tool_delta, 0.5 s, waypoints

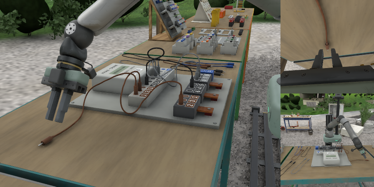R -218 313 676, -25 84 -49, 89 0 -45, 21. Base. Camera 1170, 0 35 94, 100 1 0

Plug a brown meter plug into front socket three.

R499500548501476500500
